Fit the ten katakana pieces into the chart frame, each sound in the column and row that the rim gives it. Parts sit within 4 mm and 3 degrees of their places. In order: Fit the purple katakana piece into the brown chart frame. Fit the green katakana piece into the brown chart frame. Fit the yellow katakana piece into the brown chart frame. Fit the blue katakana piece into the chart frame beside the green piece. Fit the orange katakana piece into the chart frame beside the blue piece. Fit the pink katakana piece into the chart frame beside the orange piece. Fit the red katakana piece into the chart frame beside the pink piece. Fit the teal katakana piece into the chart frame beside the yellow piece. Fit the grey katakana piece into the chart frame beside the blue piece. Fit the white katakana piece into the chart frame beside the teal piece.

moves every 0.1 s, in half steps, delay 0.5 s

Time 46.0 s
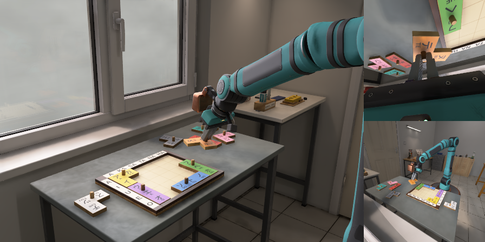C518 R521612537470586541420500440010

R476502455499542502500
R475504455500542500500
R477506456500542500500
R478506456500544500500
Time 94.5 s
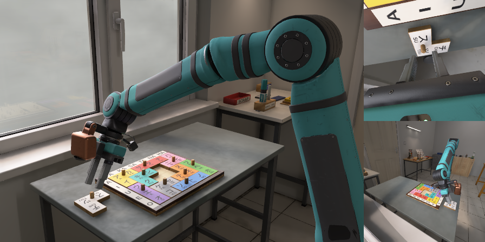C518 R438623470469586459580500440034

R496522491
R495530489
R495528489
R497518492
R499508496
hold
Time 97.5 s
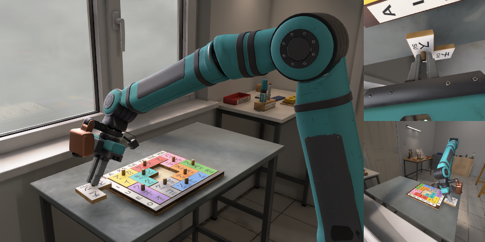C518 R438619469466586462574500433011

R526492519500544500500
R525492518500546500500
R525492518500546500500
R526490518502544501500
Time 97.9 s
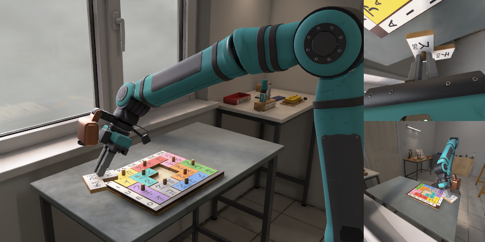C518 R442614472456586473552500415011

R527492518502544500500
R526494518502544500500
R525494518500544500500
R526494518500544500500
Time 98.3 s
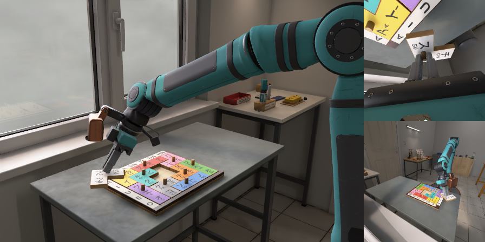C518 R447613476450586487525499403011

R526492518500544500500
R527494518502544500500
R527496518502544500500
R527496519500544500500
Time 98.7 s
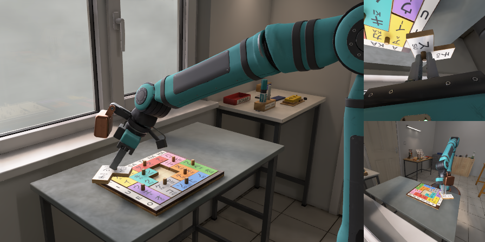C518 R451612480448586502496500400011

R526496518500544500500
R528496518499544498500
R528496516500544500500
R528498517500546500500
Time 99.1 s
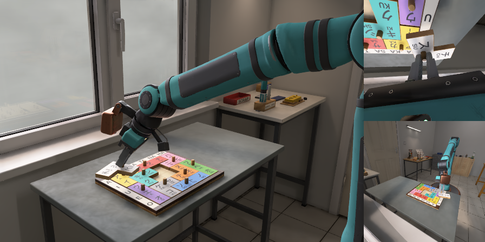C518 R456612483451586517467500406011

R526498518500546500500
R527498518501544499500
R527498518501544499500
R527500517500544500500
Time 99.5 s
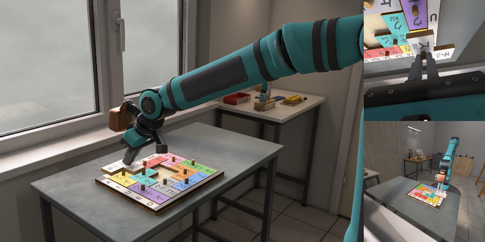C518 R460611487457586528444500417011

R527500517500546500500
R529502518500546500500
R528502516500544500500
R527502518500544500500
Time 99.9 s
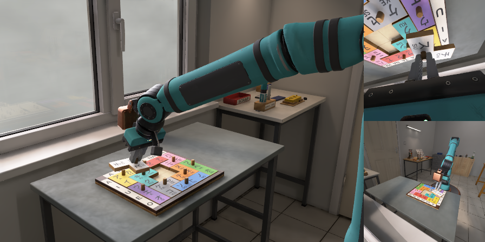C518 R466612491469586541420500439011

R528502518500544500500
R529502517500544500500
R528502517500544500500
R528502517500544498500
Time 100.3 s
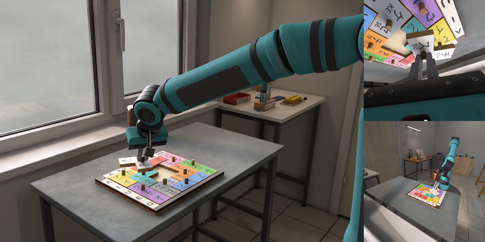C518 R471612494482586548406500466011

R528504515500546498500
R529504515500544500500
R528504515500544500500
R528504517500544500500
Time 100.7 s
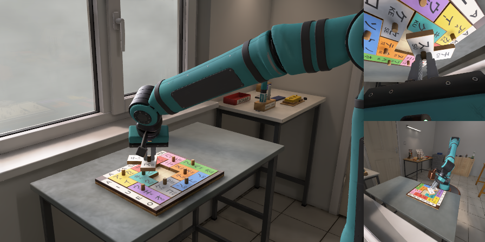C518 R476613497496586551400499494011

R525510516499542498500
R524516515502540499500
R522524510502534499500
R518534509500528500500
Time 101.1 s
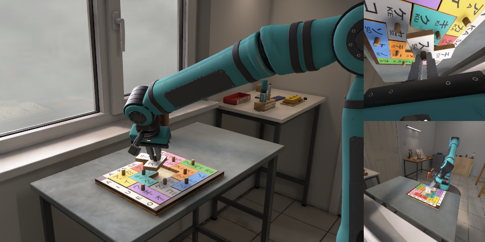C518 R481614501511586549403499523011

R512534504500518500500
R507528503
R504514499500502500500
hold
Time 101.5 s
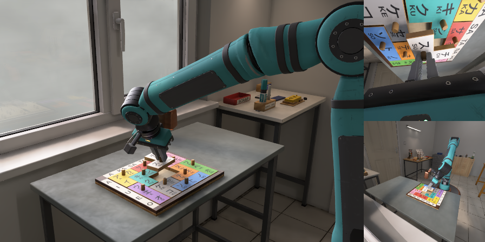C518 R485616503523586545411499546011

R502498499
hold
hold
hold
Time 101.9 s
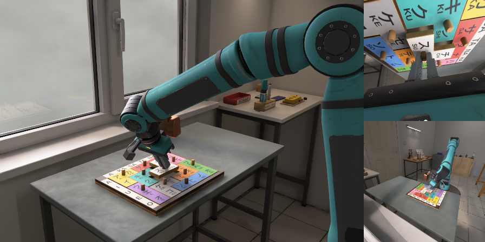C518 R488623505529586542419499558011

hold
R503500500
R503504500
R503506500500500497500
R502508499
R502510499
R502510499
R503508500
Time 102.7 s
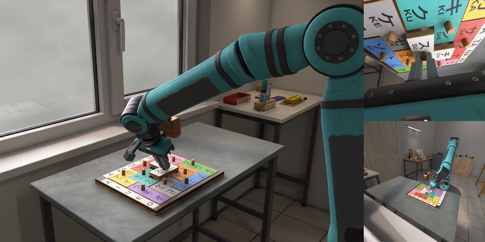C518 R488624505529586542419500558011

R503508500
R502506499
R502504499501500502523
hold
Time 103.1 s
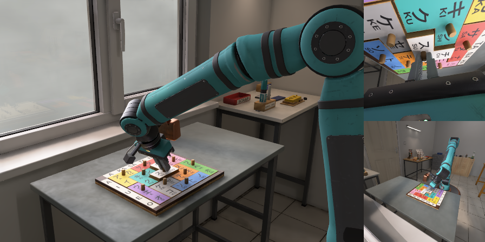C518 R488626505530586542419501558011

hold
hold
hold
hold
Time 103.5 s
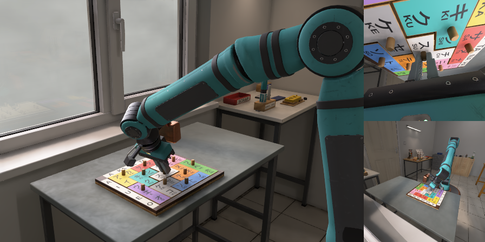C518 R488628505530586542419500558011

R502482499
R500462497498496501500
R501432492498486501500
R503412483498476501508
R503410476498466501500
R505422474497462499509
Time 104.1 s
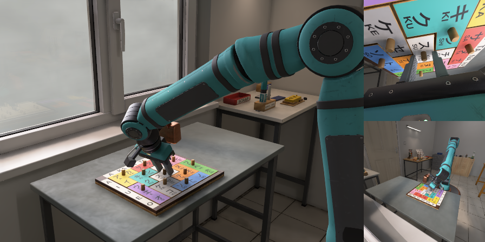C518 R488628505530586542419500558034

R504436473497458499500
R503446472498458501508
R504452471498458501500
R504458470497458503508
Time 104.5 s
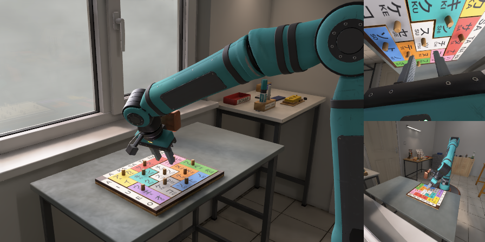C518 R488618503526586544414500551040

R504462471496458501500
R504466471498462502508
R503470476498466502500
R502476480498472502507
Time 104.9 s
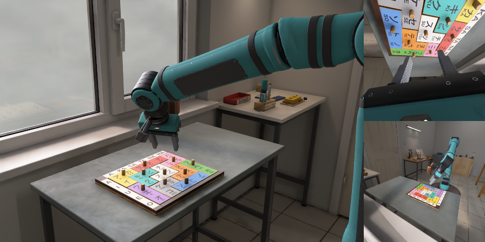C518 R489603498512587548403501524057

R503484486498480500500
R503490490500488500500
hold
hold
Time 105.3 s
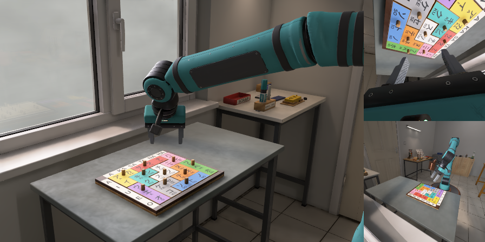C518 R489598493501588548400501500073

hold
hold
hold
hold
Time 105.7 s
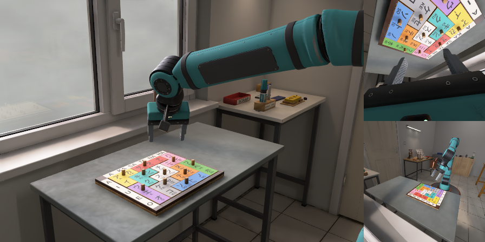C518 R489594490493588547401500485080

hold
hold
hold
hold
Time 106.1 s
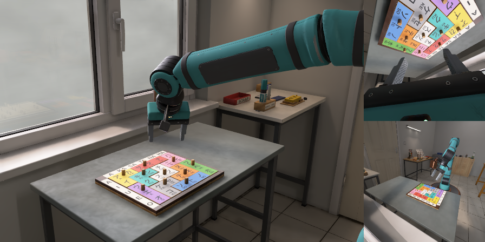C518 R489594490493588547401500485080

hold
hold
hold
hold
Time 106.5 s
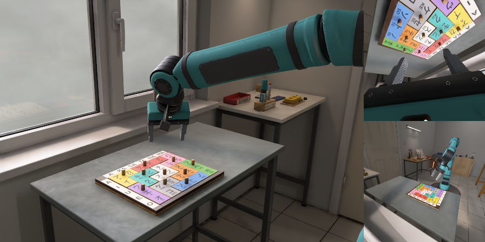C518 R489594490493588547401500485080

done
